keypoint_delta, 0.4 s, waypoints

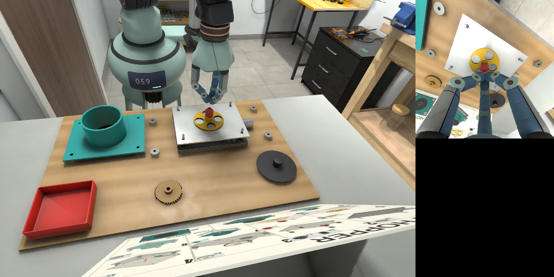R 24 341 488, 1 100 -1, 98 -1 19, 0, tips 0 -8 147, 7 4 148, -6 3 148. Base. Camera 470, 3 71 71, 100 -5 0

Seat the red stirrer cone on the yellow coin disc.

R499511500501500501501500501t500505497i492496496m507496496
